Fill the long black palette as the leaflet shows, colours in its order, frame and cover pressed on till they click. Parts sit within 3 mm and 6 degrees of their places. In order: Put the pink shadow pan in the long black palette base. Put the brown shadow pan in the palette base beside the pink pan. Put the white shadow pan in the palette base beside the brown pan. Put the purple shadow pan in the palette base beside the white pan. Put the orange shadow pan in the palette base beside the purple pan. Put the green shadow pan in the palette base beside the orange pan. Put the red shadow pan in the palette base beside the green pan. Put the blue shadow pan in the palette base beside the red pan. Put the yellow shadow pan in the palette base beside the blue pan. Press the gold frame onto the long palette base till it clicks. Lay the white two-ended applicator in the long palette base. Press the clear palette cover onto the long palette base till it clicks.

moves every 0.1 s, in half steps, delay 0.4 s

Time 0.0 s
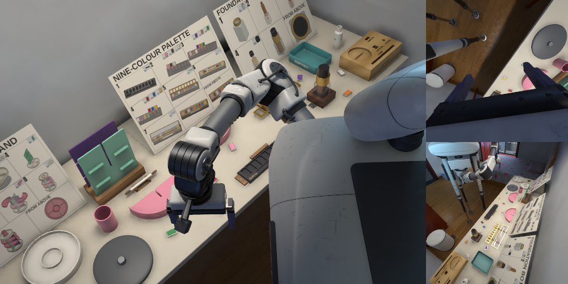C549 R472716374500600501400500504110e514682450

hold
B501497500
B505491500
B509482500
B514473500
B517466500
B520462500
B520461500
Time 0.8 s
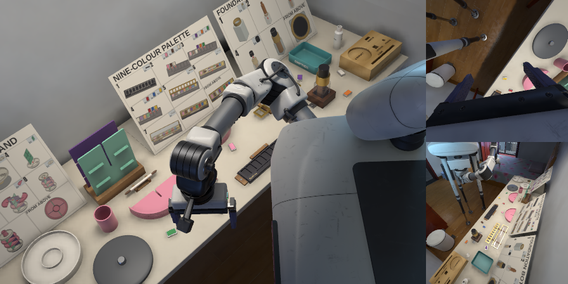C549 R474716375500600501400500504110e515682451

B519463500
B517467500
B514473500
B509482500
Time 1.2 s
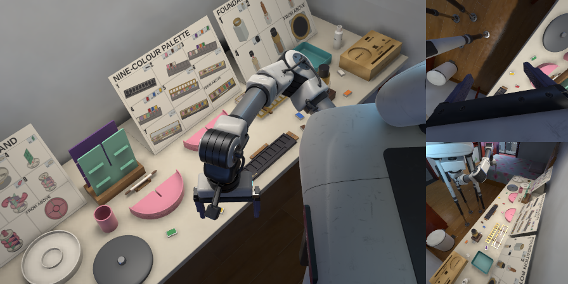C549 R489716382500600501400500504110e528682457

B504491500
hold
hold
hold
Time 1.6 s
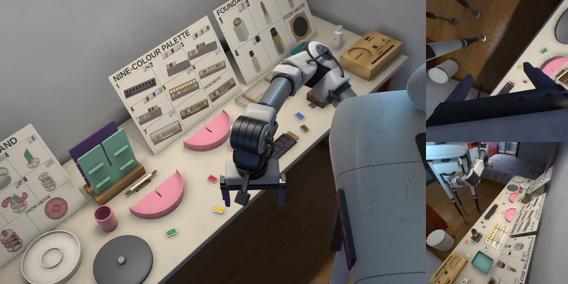C549 R503716388500600501400500504110e544682464

hold
hold
R496508518498506501460
R493518539497514500460
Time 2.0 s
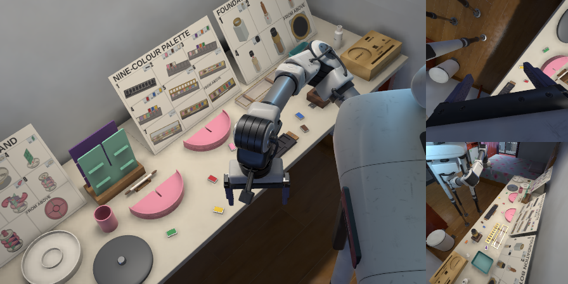C549 R503716388500600501400500504110e544682464

R489532567494524499460
R486540582493530501500
R483546595491534502500
R483546598492534503460
R482546600494536502460
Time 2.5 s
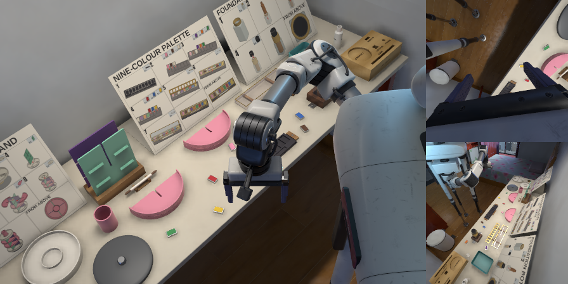C549 R502718392500600500400500508110e547683467

R481546599494536502469
R481548599492536503500
R481548599494534505500e558548528
R481546599495534507500
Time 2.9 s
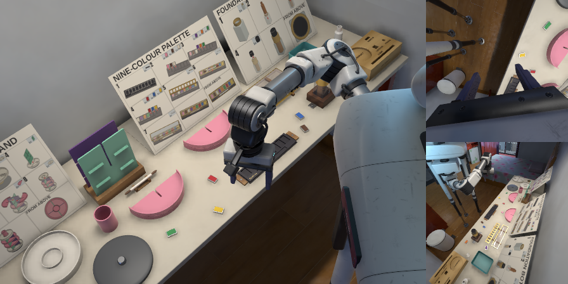C549 R499726410498600494405500530070e559692477

R481546599495536507500
R481546599494536505500
R481546602494536505500
R480546600495536507500
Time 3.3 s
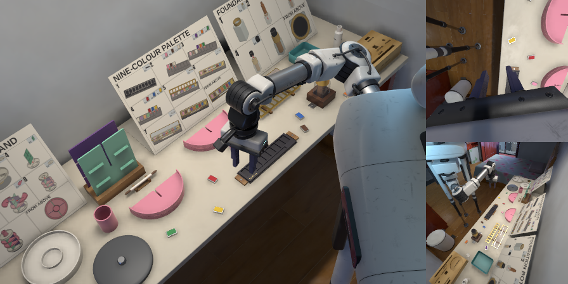C549 R496736430494599490415501553039e572700483

R481548599498536507500
R482546600498534507500
R481546602498534507500
R481548596498530507500
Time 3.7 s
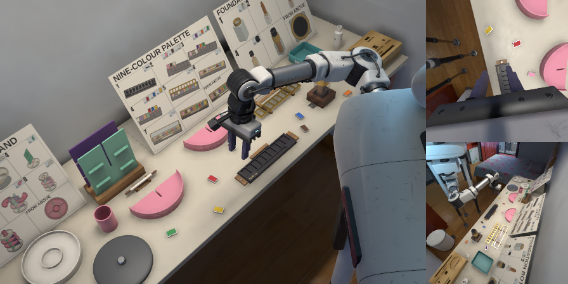C549 R492745450488598487431501572039e581708487

R484550586498524507500e508536504
R489548560498514504500e503534500
R493542533e497526500
R497526512503502500500e497514500
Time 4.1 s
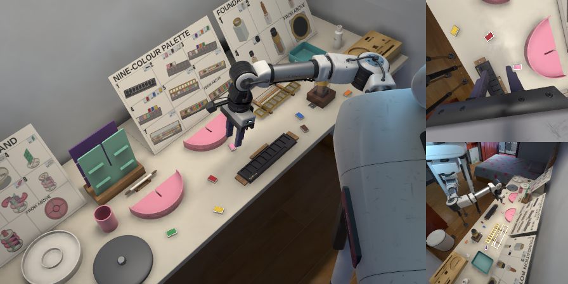C549 R487756473480597489453500588039e588716488

R500514503e500504500
Re500502500
hold
hold
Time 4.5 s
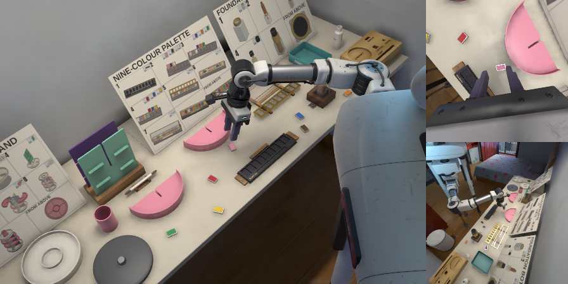C549 R485764483477597489461501592039e588721488

hold
R500500500
hold
hold
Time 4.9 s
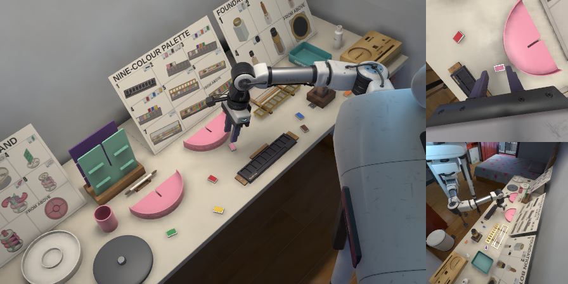C549 R485766484476597491462500592039e588722488

R500514503
R501528504
R502546506
R504554505
R502552503
R501542502
R500528500
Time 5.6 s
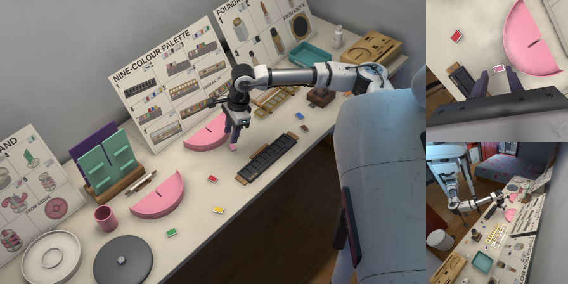C549 R485770484476597491461499592039e589724488

R500516500
R500506500
R500502500
hold
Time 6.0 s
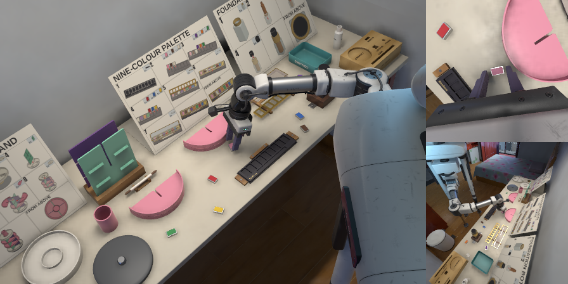C549 R486779485476597490461500592039e589728487

hold
R500500500498500501485
hold
hold
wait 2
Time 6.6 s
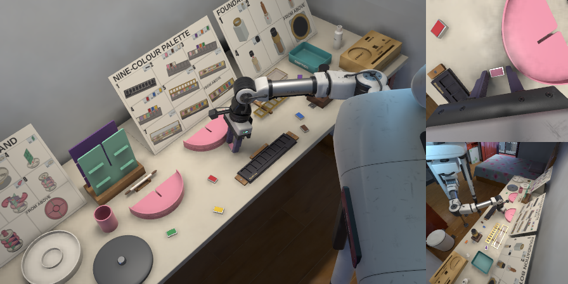C549 R486781485476597491462500592039e589729487

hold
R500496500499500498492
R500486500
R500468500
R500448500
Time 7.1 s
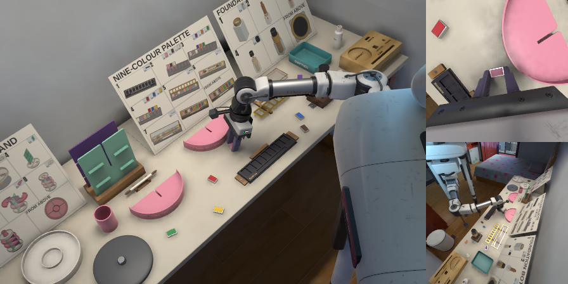C549 R486781485476596490462500592029e590729487

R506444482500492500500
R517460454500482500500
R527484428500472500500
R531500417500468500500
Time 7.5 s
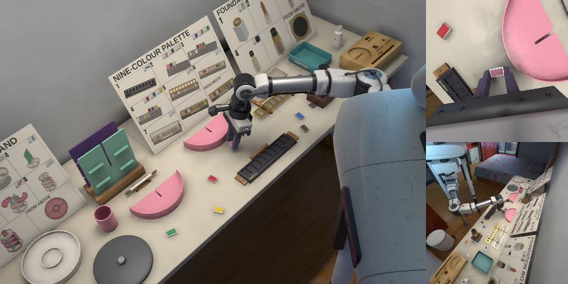C549 R486775485476597490462501592029e589726488

R533508416500466500500
R531512417499468498500
R527514431499474498500e507516499
R518518452499484498500e504516499
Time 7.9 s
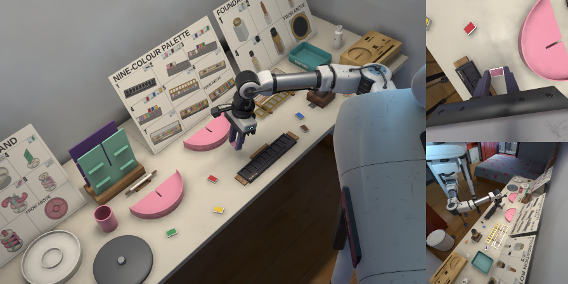C549 R490770472478597486447500585029e592724488

R510518474500492500500e504514499
R504512489e502510499
R500508497e502510499
Re500500500
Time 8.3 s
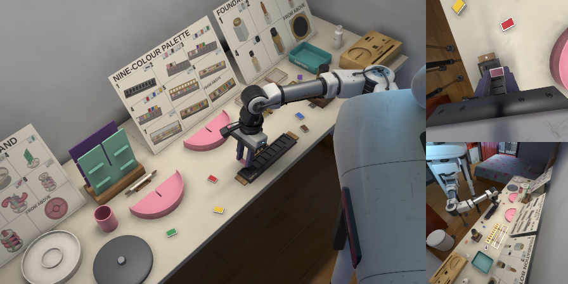C549 R495772459481597483433500574029e594725488

hold
hold
hold
hold
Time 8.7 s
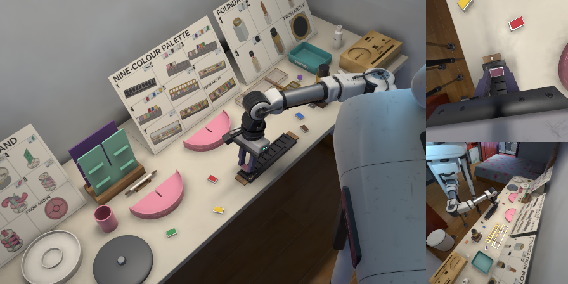C549 R496775457482597482431500573029e594728487

R500502500
R500506500
R500510500
R500512500
R502512499
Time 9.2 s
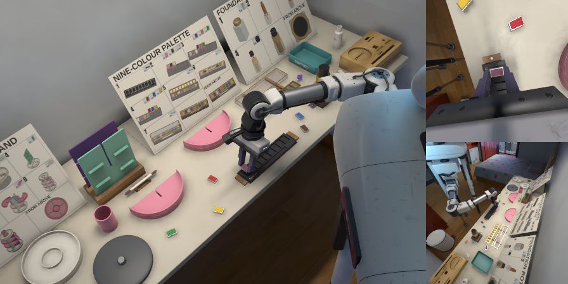C549 R496775457482597482431500573029e594728488

R502512499
R502512499
R500510500
R500508500
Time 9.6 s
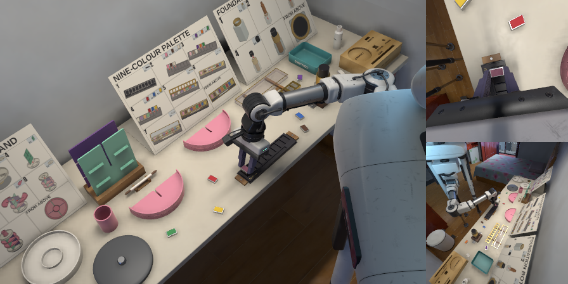C549 R496777457482597482431500573029e594729487

R498506501
hold
hold
R500500500500500500510
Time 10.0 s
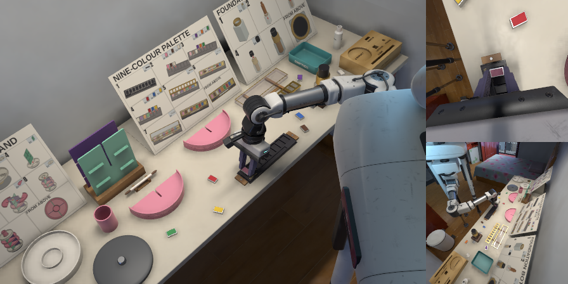C549 R496779457482597482431500573029e594729487

hold
hold
hold
hold
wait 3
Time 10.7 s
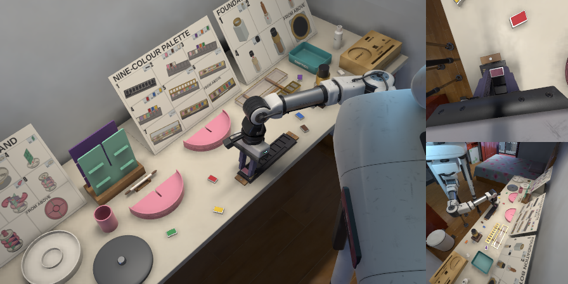C549 R496779457482597482431500573034e594730487

R500490500
R504480502
R521472517502502499500
R543470535503506495500
R566474555507510492500
R578482566508514491500
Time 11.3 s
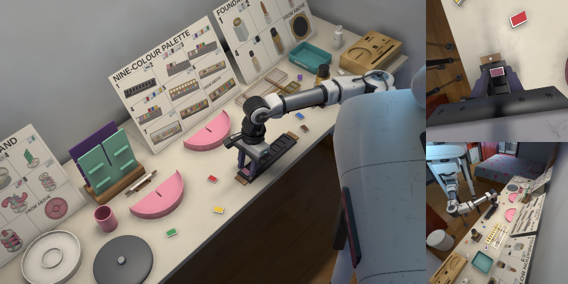C549 R496778457482597482432500573039e594729487

R585490573507516489500
R585494573507514489500
R587498572509514488500e572488484
R587502572509514488500
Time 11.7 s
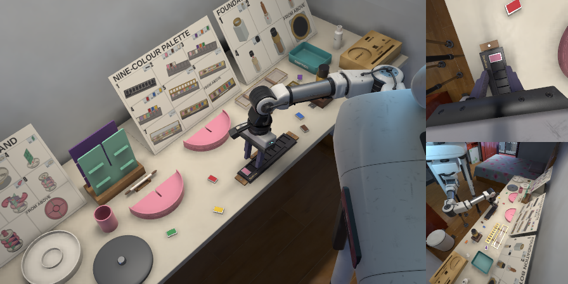C549 R506773465484598487435500576039e606724487

R587504572507514489500
R584506571507514489500
R582508568506514488500
R578512563506512488500
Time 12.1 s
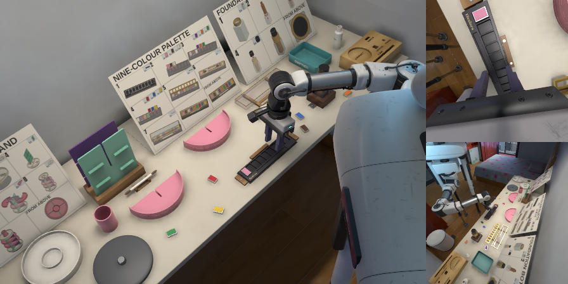C549 R523772480490599493444500583039e620721484

R560516550504508492500
R539518530
R517516515502502499500
R507510505
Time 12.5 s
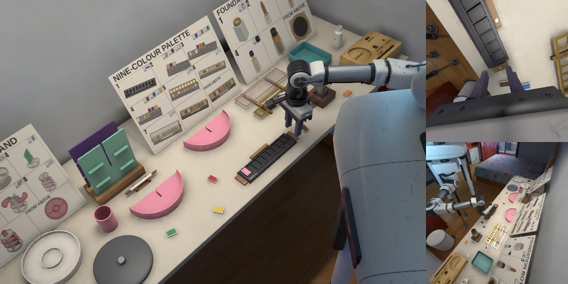C549 R538773492496600497451500587039e629719481

R500504500
hold
hold
hold
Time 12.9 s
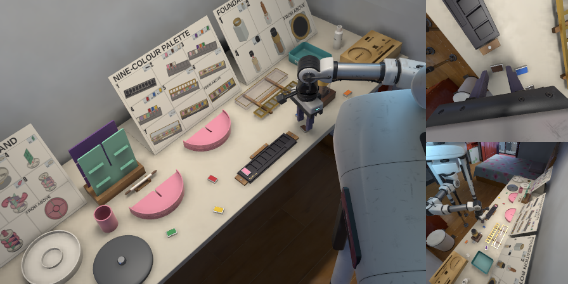C549 R547776499500600499454501589039e635719478

hold
hold
R498500501
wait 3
R499510498
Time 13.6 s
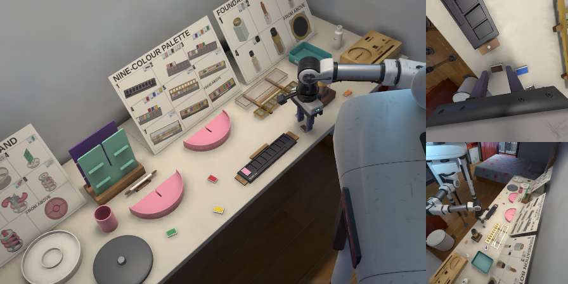C549 R547777499500600500455500589039e635719478

R498520497
R499524498
R500518500
R500510500
hold
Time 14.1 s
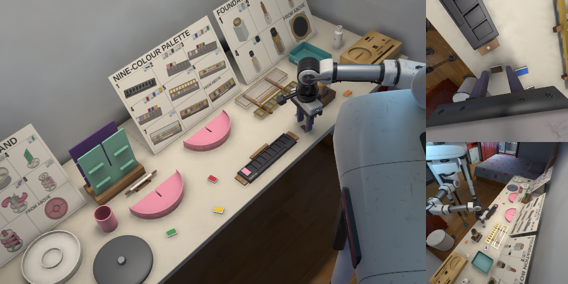C549 R547778499500600500455500589039e634720478

R500500500
hold
hold
R500500500500500500485
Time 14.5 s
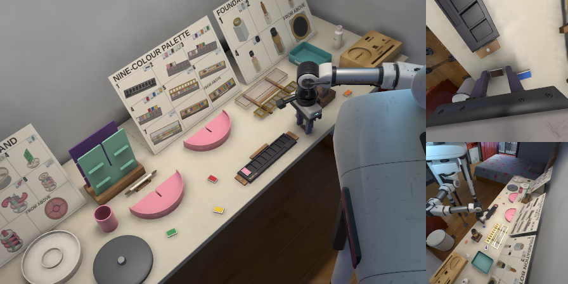C549 R547781499500600500455500589039e634721478

hold
hold
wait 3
R500496500500500500492
R500486500
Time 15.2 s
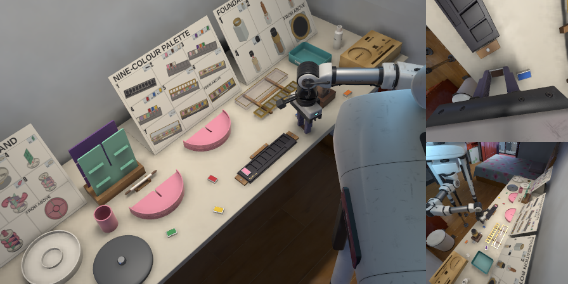C549 R547781499500600500455500589029e634722478

R493470495500498500500
R480456485500496500500
R458456467500492500500
R436470448500488500500e447492524
R424484435500486500500
R417490430500486500500
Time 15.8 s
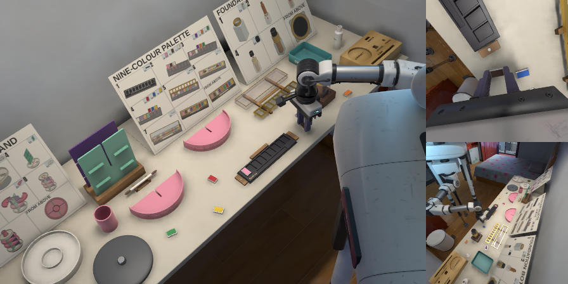C549 R546777498500600500454500589029e634720478

R416494432500486500500
R416498432498484501500
R417502430498484501500
R417506430498484501500
